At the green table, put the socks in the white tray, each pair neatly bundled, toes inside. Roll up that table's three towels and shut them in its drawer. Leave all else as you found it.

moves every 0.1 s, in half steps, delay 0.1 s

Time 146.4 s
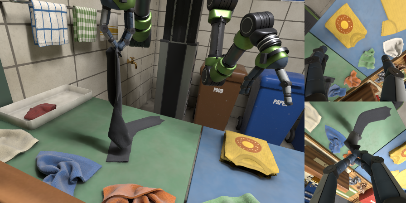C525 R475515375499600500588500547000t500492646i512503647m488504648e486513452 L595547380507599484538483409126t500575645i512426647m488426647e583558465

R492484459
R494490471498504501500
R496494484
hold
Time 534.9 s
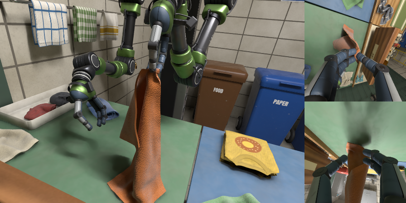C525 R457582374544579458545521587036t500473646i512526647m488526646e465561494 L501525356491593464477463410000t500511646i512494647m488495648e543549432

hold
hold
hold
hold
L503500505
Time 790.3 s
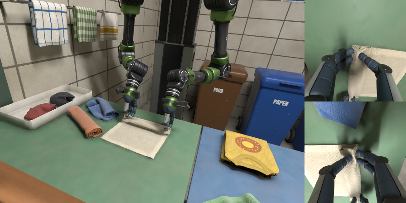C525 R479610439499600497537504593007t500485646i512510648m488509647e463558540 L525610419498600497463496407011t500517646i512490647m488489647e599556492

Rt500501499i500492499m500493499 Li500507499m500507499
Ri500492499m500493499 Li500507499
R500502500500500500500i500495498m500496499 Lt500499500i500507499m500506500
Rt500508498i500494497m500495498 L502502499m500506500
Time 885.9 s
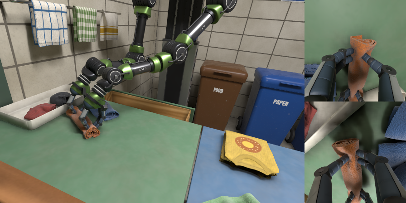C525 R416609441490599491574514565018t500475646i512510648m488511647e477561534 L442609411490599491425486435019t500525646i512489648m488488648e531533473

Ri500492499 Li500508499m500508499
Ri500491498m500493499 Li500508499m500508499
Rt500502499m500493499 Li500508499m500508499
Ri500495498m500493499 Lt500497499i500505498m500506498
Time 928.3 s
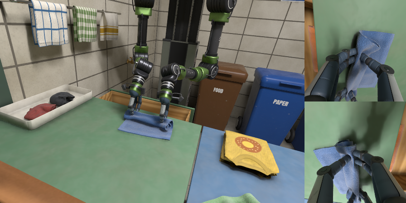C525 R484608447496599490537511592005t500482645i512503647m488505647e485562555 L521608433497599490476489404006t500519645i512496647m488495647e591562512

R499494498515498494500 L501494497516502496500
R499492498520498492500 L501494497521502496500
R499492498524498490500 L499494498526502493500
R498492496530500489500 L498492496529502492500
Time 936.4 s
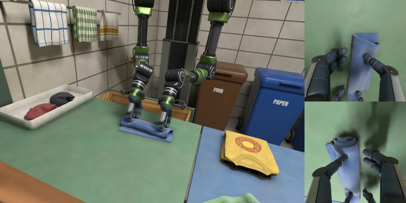C525 R485610434495599486537515592037t500472645i512527647m488527647e486562543 L521610418495599486463485408037t500528645i512474646m488473646e586562508

hold
hold
R497504499t500504500i500495500m500496500 L500504500t500496500i500503500m500504500
R498502496t500505500m500495500 L499502498i500504500
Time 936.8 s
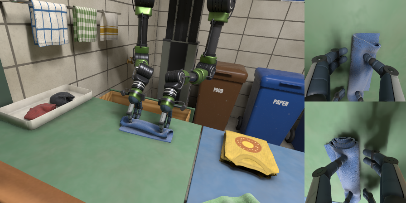C525 R485611433495599486537515592036t500473645i512526647m488527647e486562543 L521611418495599486463485408036t500527645i512474646m488474646e586562507

R498502496i500495500m500495500 L498502496t500496500i500504500m500504500
R499502498t500505500i500495500m500495500 L499502498t500496500i500504500m500504500
R497502499t500504500i500495500m500495500 L499500498t500496500i500504500m500504500
R497500499t500504500i500495500m500495500 Lt500496500i500504500m500504500
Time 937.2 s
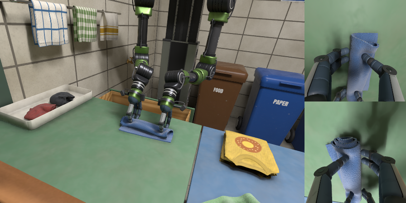C525 R484610433495599486537515592026t500477645i512520647m488520647e486562543 L521610417495599486463485408027t500523645i512479646m488479646e586562507

Rt500505500i500494500m500495500 L500500500i500504500m500504500
R500500500i500494500m500495500 L500500500t500496500i500504500m500504500
R500500500t500499500i500494500m500495500 L500500500i500504500m500505500
R500500500504500498500t500499500i500493500m500494500 L500500500504500498500t500496500i500505500m500505500
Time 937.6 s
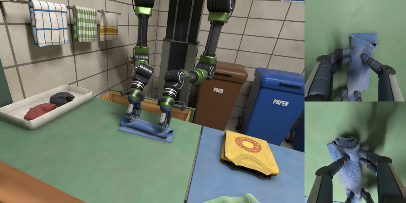C525 R484610432495599486537515592020t500478646i512515648m488516647e486562542 L520610416495599486463485408022t500521645i512482647m488482647e585562506

R497500499i500493499m500494500 L500500500505500497500t500501500i500505500m500505500
R497500499506500499500i500492499m500494499 L499500498i500505500m500506500
R497500499506500499500i500492499m500493499 L499500498506500499500i500506500m500506500
R499500498506500499500i500492499m500493499 Li500506499m500507499
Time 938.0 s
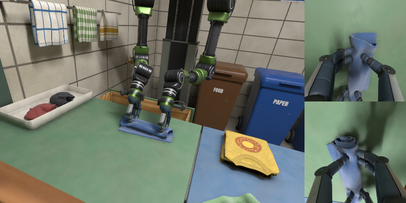C525 R484610432495599488537513592017t500476646i512510648m488512647e486562540 L520610416496599488463487408019t500522645i512486647m488486648e584562505

Ri500492499 L500500500504500498500i500507499m500507499
Ri500492498m500493499 Li500507499m500508499
Ri500492498m500493499 L501500502502500499500t500501500
R499502503t500502499i500496498m500493499 Li500506499m500508499
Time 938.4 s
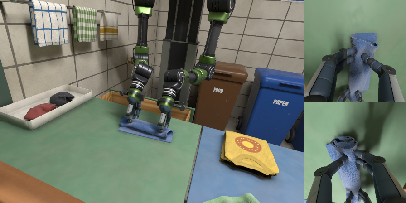C525 R484610432496599490536511592015t500474646i512506648m488508648e486562540 L520610416496599489463489408016t500524645i512491647m488491648e584562505

Rm500493499 Li500507499m500508498
Rt500507498i500494497m500495497 Lt500500501m500508498
Rt500511497i500491496m500493496 L500502500t500499500i500507499
Rt500515496i500488495m500491495 Lt500497499i500503498m500505498
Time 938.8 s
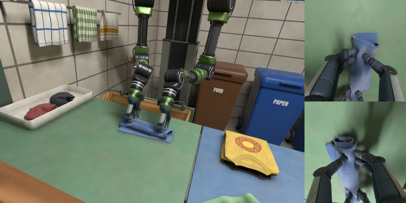C525 R484610432496599490536511592014t500474646i512505647m488505647e486562540 L520610416496599490463489408015t500526646i512495648m488495648e584562505

Lt500492498i500506497m500508497
Lt500487496i500509495m500511495
hold
Li500509496
L502500504
R501500506502500499500 L503500505502500499500
R502500508 L504500507
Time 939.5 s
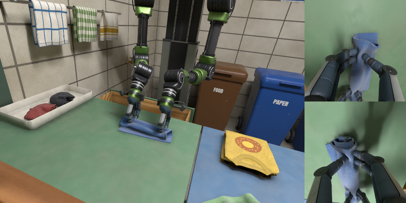C525 R484610432496599490536511592010t500476645i512503647m488503646e486562540 L520610416496599490463489408011t500524645i512497646m488496647e584562504

R502498513504500498500 L504500512504500498500
R503498514505500497500 L506498515505500497500
R506496520507500496500 L507496519505500497500
R507496523508500498500 L507496523507500496500
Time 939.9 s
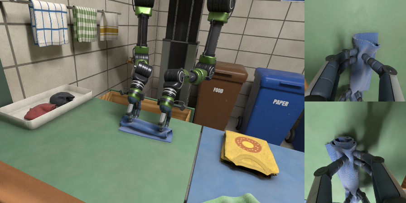C525 R485609433497600492536509593010t500476645i512503647m488503646e486562540 L521609418497600492463491408011t500524645i512497646m488497647e584562505

R507496528510500497500 L509494527510500497500
R508494529512500496500 L508494529512498496500
R508494534515500494500 L510494533515498494500
R508494534517500494500 L510494533517498494500
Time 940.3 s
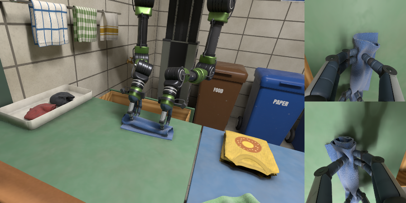C525 R486608438499600497536503593010t500476645i512503647m488503646e486562541 L522609422499600497463497407010t500524645i512497646m488497647e585562506

R508494534519500493500 L510492533519498493500
R510492533522500491500 L509492531522498491500
R509490531528500488500 L508490532528498488500
R507490528534500487500 L507490528534498487500
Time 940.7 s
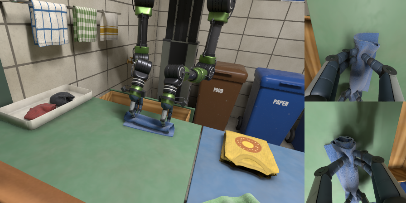C525 R487607443504600509536490593009t500477645i512503647m488503646e486562540 L524607427503600509465510407010t500523645i512496646m488497647e584562504

R506488520537500485500 L506488521537500485500
R504488512539500484500 L505486513540500486500
R500486504541500483500 L501486506542500485500
R498486501542500485500 L501486502542498485500
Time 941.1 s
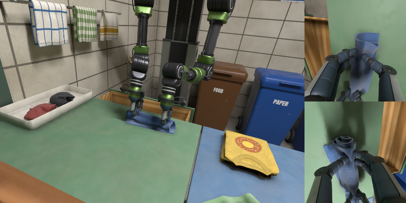C525 R488606446512595530535468588009t500477645i512503647m488503646e486560531 L525606431511595530467532411009t500523644i512496647m488497647e578561497

R499486498542500485500 L500486500542498485500
R498490496541500483500 L499490498541496483500
R499494494543500483500 L498494496544496484500
R497498495543500483500 L497498495545498483500
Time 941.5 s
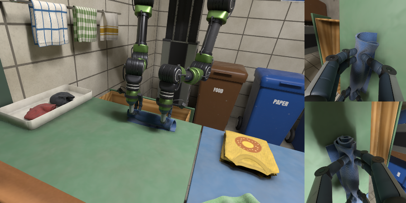C525 R488604446520584551530445578009t500478645i512504647m488503646e485557518 L525604431518584551472554421008t500522644i512496647m488497647e570557486

R495500491545500483500 L498500492545498483500
R496504488545500483500 L500502491545498483500
R495504487539500484500 L499504489540498486500
R494504485532500488500 L498504487533498490500
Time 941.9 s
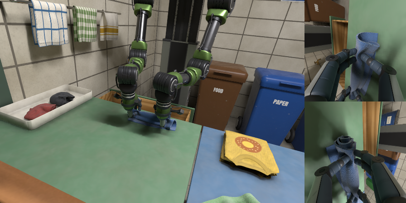C525 R488604444527566570524425562008t500478645i512504647m488503646e483550503 L524604430525566571479575437008t500522644i512496647m488497647e563551473

R493504481522500491500 L496504484523498493500
R493502477515500494500 L494502480515500494500
R490502471509502495500 L492502475
R488500468 L490502471504500498500
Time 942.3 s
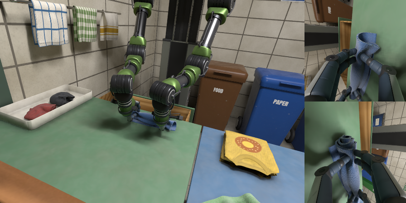C525 R487605441530557577521418553008t500478645i512504647m488503646e481542492 L524605426527557578482582446008t500521644i512496647m488497647e559545465

R486500464500500500500 L490502471
R487500466 L490502471498500501500
R488500468495500503500 L491502473495500503500
R489502470491500505500 L492502475490500503500
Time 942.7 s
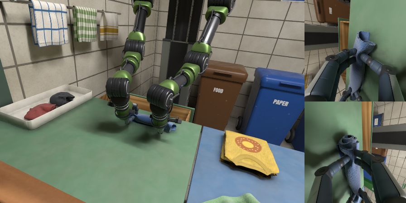C525 R484605435530557577521418553008t500478645i512504647m488503646e479536485 L522605421527557578482582446007t500521644i512496647m488498647e556541459

R492504471481500507500 L493504477480502506500
R493506474472500512500 L494506480473502509500
R495508482468500512500 L497506486470502511500
R496506488470500511500 L498506492470502511500
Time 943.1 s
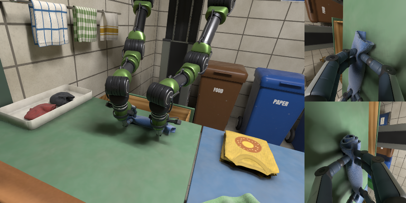C525 R483607430527567569525426562008t500478645i512504647m488503646e480538487 L521607417525567570478574437007t500522644i512497646m488498647e557543462

R496506493473500509500 L498504496473502509500
R498504496480500508500 L499506498479500506500
R499504498486500507500 L499504498485500506500
R500502500489500505500 L500504500488500504500
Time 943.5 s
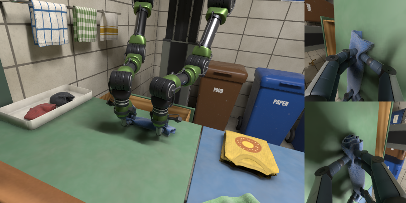C525 R482608429524576560528436571008t500478645i512503647m488503645e481543494 L520608416522577561474564428007t500522644i512497646m488498647e560548468

R500502500
hold
R499502503498500501500 L501500502498500501500
hold
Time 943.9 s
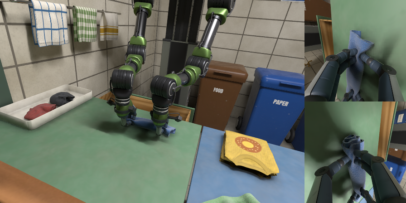C525 R482608428523579558529438573008t500478645i512503647m488503645e481544495 L520608416521579558474562426007t500522644i512497646m488498647e561549469

hold
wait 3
R500500500495500503500 L501502502494502501500
R499502498488500504500t500509497i500494496m500497498 L500504500488502504500t500492498i500504498m500505497
R497506495478500509500t500506499i500503499m500505500 L499508498477504507500t500494499i500495499m500495499
